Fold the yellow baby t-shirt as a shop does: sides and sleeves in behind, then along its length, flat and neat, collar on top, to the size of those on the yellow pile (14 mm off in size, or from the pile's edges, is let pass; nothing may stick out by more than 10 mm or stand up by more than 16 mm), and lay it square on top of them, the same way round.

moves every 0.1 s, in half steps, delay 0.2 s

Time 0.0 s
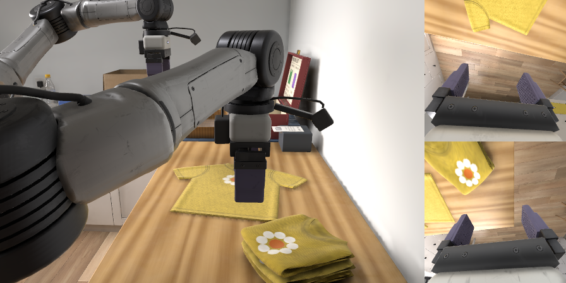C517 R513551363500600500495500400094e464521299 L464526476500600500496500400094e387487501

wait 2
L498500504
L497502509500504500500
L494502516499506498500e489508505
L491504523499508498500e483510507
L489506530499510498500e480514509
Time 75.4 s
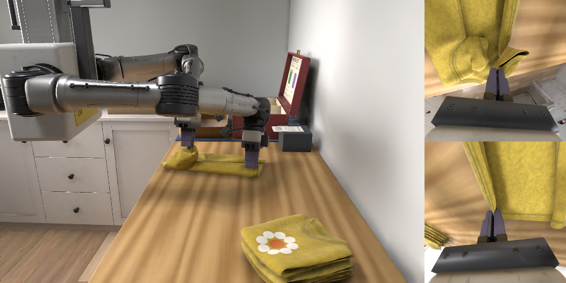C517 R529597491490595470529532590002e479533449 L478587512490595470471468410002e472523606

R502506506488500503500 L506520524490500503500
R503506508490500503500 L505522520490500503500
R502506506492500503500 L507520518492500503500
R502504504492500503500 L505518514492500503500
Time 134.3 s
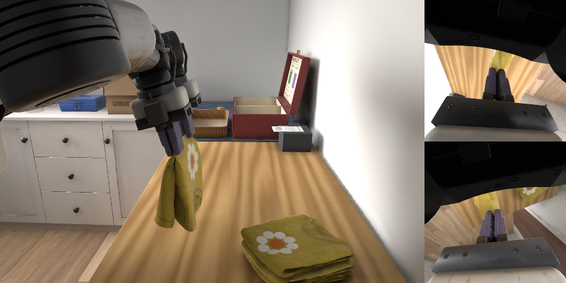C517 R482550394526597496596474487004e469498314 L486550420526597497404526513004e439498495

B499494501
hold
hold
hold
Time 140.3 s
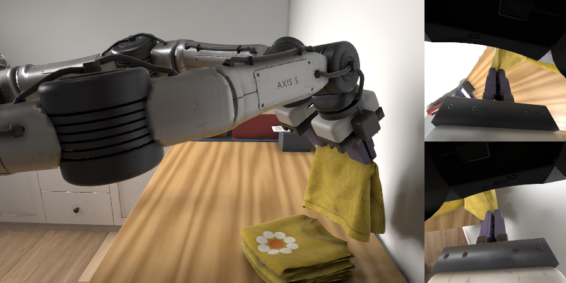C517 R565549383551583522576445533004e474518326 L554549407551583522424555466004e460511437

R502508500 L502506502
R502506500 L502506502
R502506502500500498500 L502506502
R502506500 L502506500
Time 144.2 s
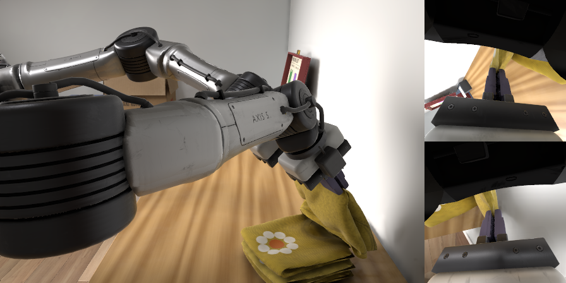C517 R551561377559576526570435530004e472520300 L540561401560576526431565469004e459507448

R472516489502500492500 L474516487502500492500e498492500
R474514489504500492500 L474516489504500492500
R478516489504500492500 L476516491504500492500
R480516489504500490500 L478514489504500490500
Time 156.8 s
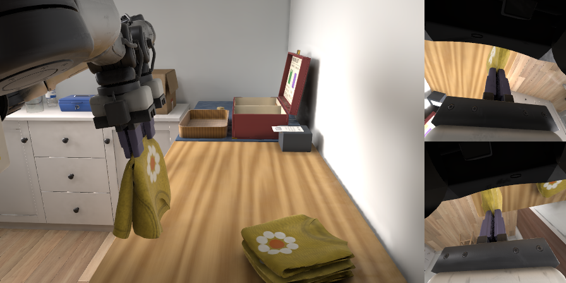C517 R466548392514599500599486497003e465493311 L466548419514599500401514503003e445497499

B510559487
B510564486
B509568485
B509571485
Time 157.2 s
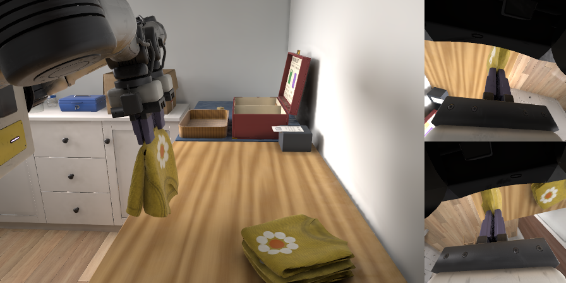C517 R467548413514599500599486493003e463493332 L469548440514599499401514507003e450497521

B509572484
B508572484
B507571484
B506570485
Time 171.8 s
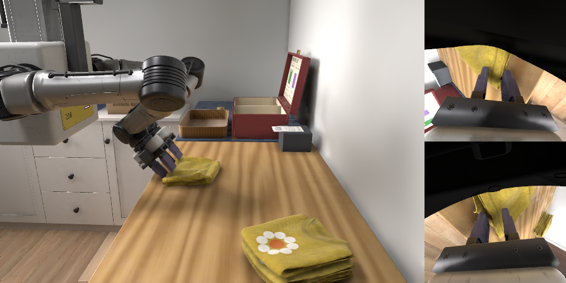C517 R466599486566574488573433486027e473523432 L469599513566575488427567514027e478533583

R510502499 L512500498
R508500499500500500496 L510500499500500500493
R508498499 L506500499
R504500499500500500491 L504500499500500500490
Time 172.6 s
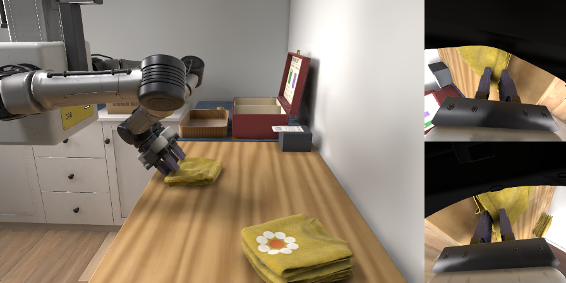C517 R469600486566574487573433486013e473523431 L472600512565575488427567514017e478532583

R496504501 L496504501500500500497
R496504501500500500495 L496504501500500500495
R496504501 L496504501
R494504501 L496504501
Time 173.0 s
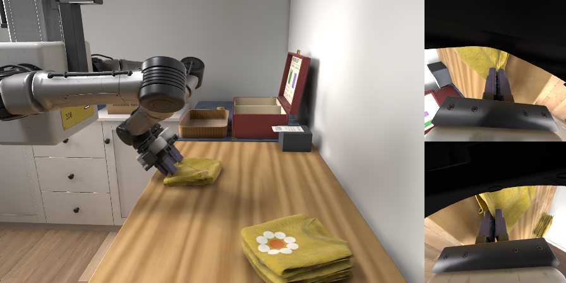C517 R468600486566574487573433486003e473524431 L471600513566574488427567514003e478533583

R494504501 L496504501
R496504501 L496504503500500500490
L496504501
R498502500 L498502500
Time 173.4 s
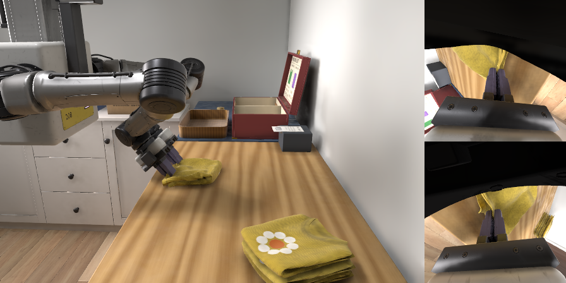C517 R467601486566574487573433486003e473525432 L470601513566574488427567514003e478534583

hold
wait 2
R500498500 L500496500
R500494500500500502500 L500494500500500502500
R500490500501500504500 L500490500501500504500
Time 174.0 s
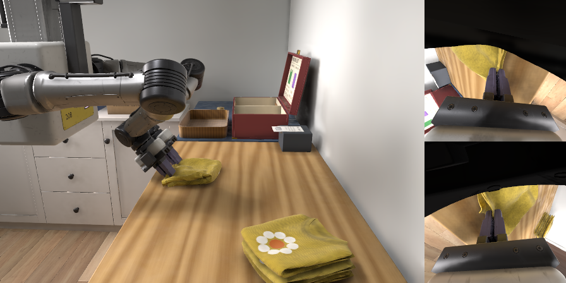C517 R467601486566574487573433486003e473525432 L470601513566574488427567514003e478535583

R500486500501500504500 L502486500501500504500
R498480500501500506500 L504482499501500506500
R498476500501500508500 L504476499501500508500
R500468502503500510500 L508468499501500510500
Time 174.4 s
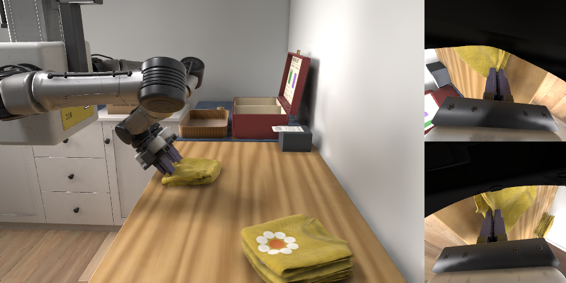C517 R467599486564576488575435486003e473523430 L470599513564576488425565514003e478532584

R502462500504500512500 L512460498502500514500
R510452499503500518500 L520452497505500518500
R520444497503500522500 L526446496505500521500
R535440493505500523500 L535442493505500523500e487434520
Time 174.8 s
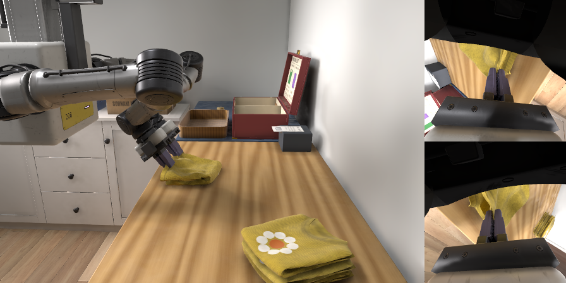C517 R467592486558581489580441485003e471516424 L472592513557581489420558515003e477523587

R543442492505500523500 L541444492503500524500e484438516
R545450491506500525500 L543450490503500524500e487452510
R543460492505500523500 L541458492503500524500
R541468492505500521500 L539466492503500522500
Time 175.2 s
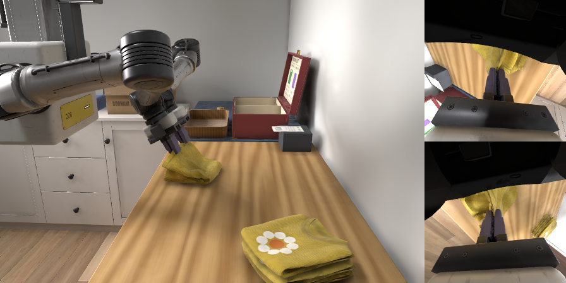C517 R474580485543590492588456483003e466507413 L479580511543590492412544517003e474511591

R535476493503500518500 L536474495503500520500
R530480496502500514500 L530480496502500516500
R524486497501500510500 L524486497501500510500
R518490497501500508500e495492497 L518492495503500508500
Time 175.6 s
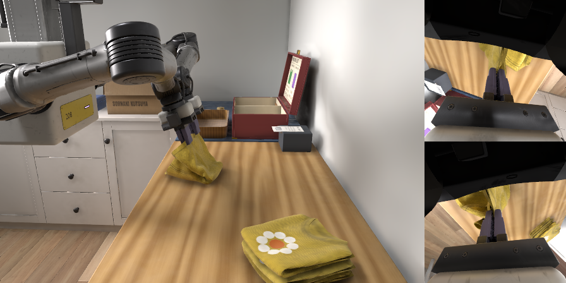C517 R482573483529596495594470482003e464506408 L487573509529596494406529518003e473508591

R514494496501500506500 L512494496
L506496499500500502500
hold
hold
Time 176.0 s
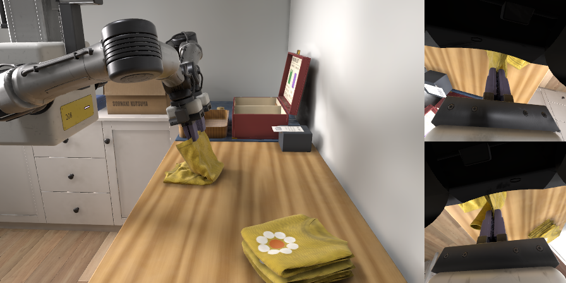C517 R486572483524597495595475482003e463505407 L491571509524597495405525518003e473508590

L500502500
hold
hold
hold
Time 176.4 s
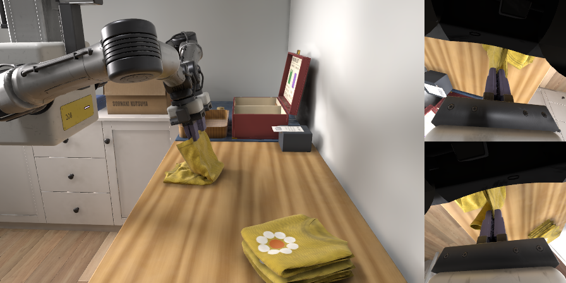C517 R486572483524597495595475482003e463505407 L491572509524597495405525518003e473508590

hold
hold
hold
R500500500500500502500
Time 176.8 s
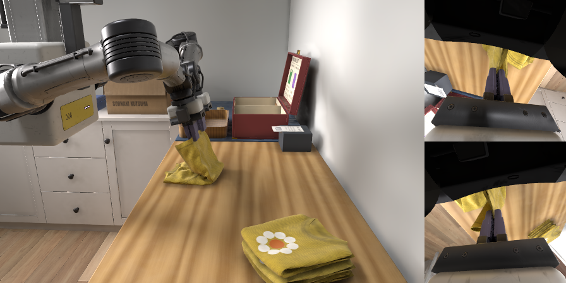C517 R486572483524597495595475482003e463505407 L491572509524597495405525518003e473508590

hold
hold
hold
hold
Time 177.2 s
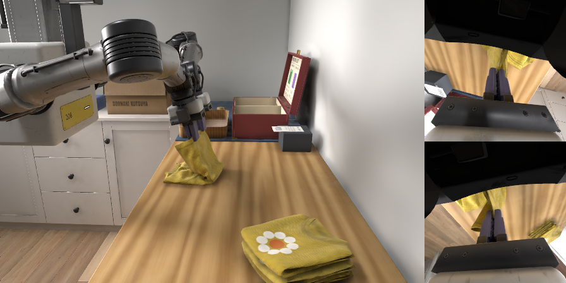C517 R486572483524597495595476482003e463505407 L491572509524597495405525518003e473508590

hold
R504498499 L506498499500500502500
R510496499500500502500 L510496499
R514494498 L514494498501500504500
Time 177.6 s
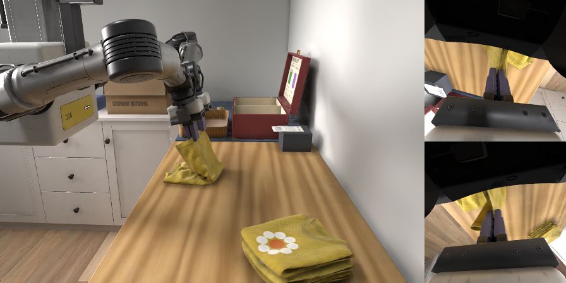C517 R486572483524597495595476482003e463505407 L491571509524597495405524518003e473508590

R516494498501500504500 L514494498
R518492497501500504500 L518494495501500504500
R521492495501500504500 L521492495501500504500
R527492494501500506500 L527490494501500506500
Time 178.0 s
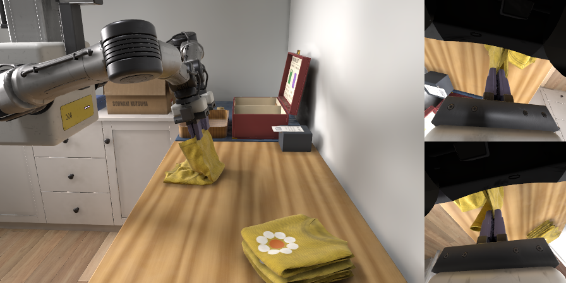C517 R489570482521598496596478482003e463505407 L494570508522598496404522518003e474508590

R531492493501500506500 L531492493503500506500
R537492493501500508500 L537494493503500508500
R541494492501500508500 L541494492501500508500
R549498491503500508500 L549498493501500508500
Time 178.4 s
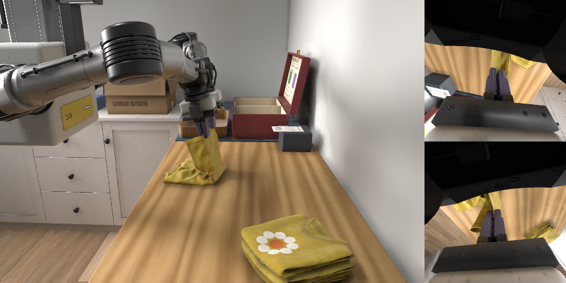C517 R496568481517598496597483482003e463506406 L501569507517598497403517518003e475509587

R553502492503500508500 L553502492501500508500
R559508489501500510500 L559506489501500508500
R563512489501500508500 L563510487501500508500
R567518486501500506500 L567518488501500508500
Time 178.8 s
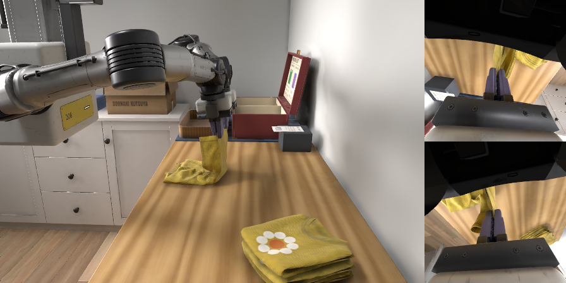C517 R507569479511599498598489482003e465510408 L512569505511599498402511519003e477512581

R567522488501500506500 L567524488501500506500
R567534488 L567536486501500504500
R567546488500500502500 L567546486
R563552487 L563552489
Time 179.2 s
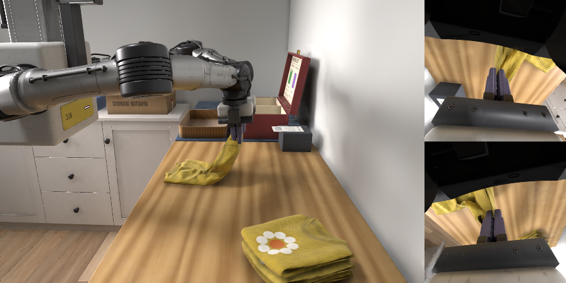C517 R521574476506600499598494482003e468516413 L526574502506600498402506519003e480518572

R557554490 L557554490502500500500
R551554492500500500500 L551554491
R545552491e509534537 L547552491
R537548493e507530531 L538548495e500532456
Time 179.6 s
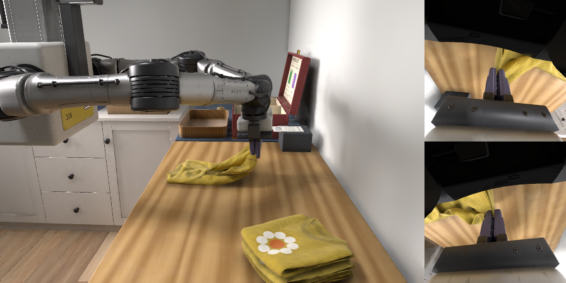C517 R533585474505600499598495482003e471525420 L538585500504600499402505519003e481527560

R530542496e506530525 L529544494e498524460
R522534497e505524521 L523532495
R518534497e503524520 L518534497
R514526498 L512526498
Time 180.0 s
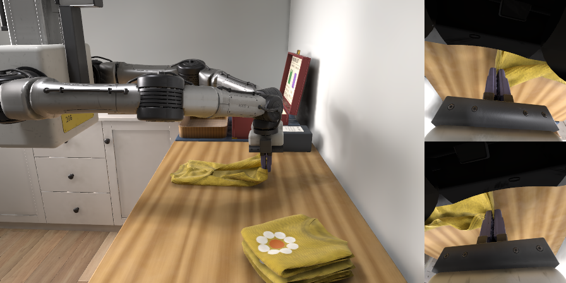C517 R540594473505600499598495482003e472532427 L545594499505600499402505519003e481534551

R510522499 L510522499
R508518499 L508518499
R506514499 L506514499
R504510499 L504512497
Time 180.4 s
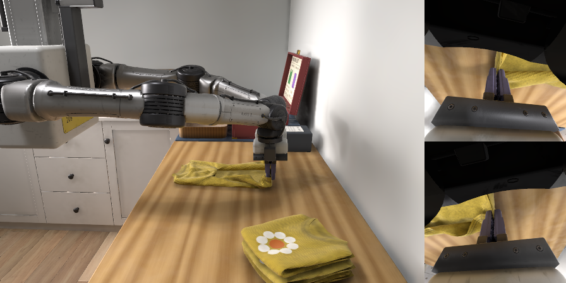C517 R542599472505600499598495482003e473535429 L547599498505600499402505519003e481538548

R502508500 L504510499
R502508500 L502508500
R502508500 L502506500
hold
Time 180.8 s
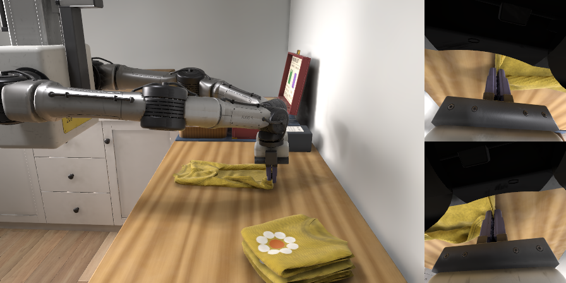C517 R543601472505600499598495482003e473537431 L548601498505600499402505519003e480539546

hold
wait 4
R500500500500500500513 L500502500500500500513
hold
hold
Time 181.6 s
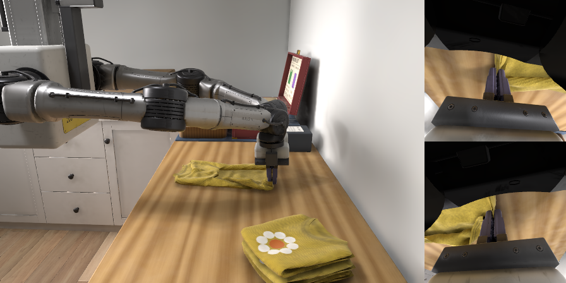C517 R543601472505600499598495482003e473537431 L548601498505600499402505519003e480540545

hold
hold
hold
hold
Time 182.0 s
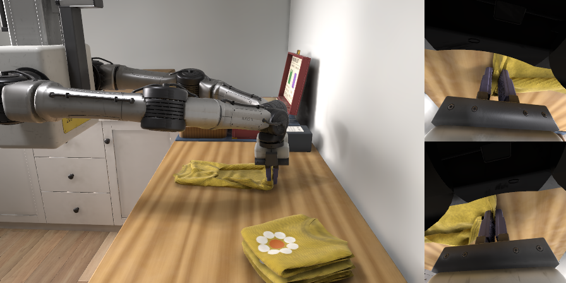C517 R543601472505600499598494482015e473537431 L548601498505600499402505519016e480540545

R500500500500500498500
R504502499499500496500 L504500499497500496500
R506502497499500496500 L506500499
R506502499499500494500 L506502499499500494500
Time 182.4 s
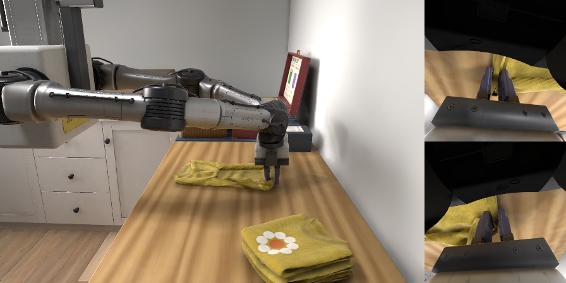C517 R543601472507600498598493482016e473537430 L548601498506600499402506519016e480540546

R508502497499500492500 L508502499499500492500
R512500496499500490500 L512502498499500490500
R518500497498500488500 L518500497498500488500
R524498497498500486500 L523500495498500486500
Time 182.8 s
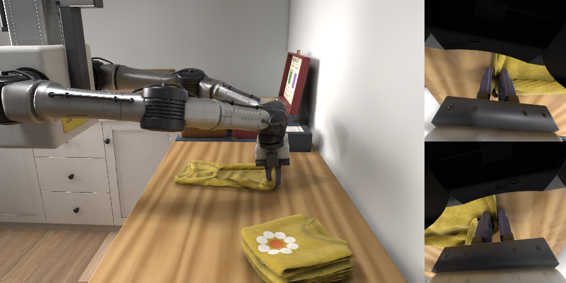C517 R545602472512599498598488482016e473537430 L550602498512599498402512519016e480540547

R532498495497500482500 L532496495497500482500
R531492493495500480500 L532490495495500480500
R523480493495500482500 L524478497495500482500
R509460493498500488504e499466482 L510462503498500488505
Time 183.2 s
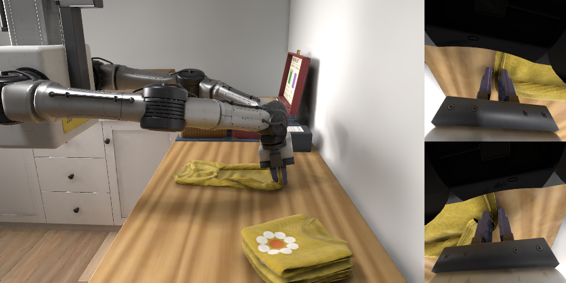C517 R551601470523597495595476482016e473537430 L556601497523597496405524518016e480540546

R495438491e498450472 L497440510e507450535
R474422488500500502508 L481424521500500502508
R445422486502500512500 L457420537501500510500
R421432483505500518503 L434432544503500518507
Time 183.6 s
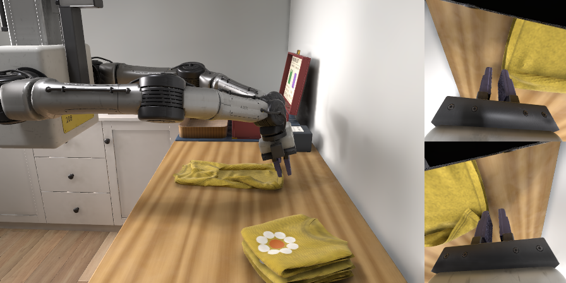C517 R550589469528596494594471482023e472528425 L555589499528596495406528518019e481531553

R409452485505500518500 L420452546503500518500
R413470488502500516500e477464443 L421470542502500516500e489462574
R422484493502500514500 L430484534502500514500
R435492497502500512500 L442490529502500512500
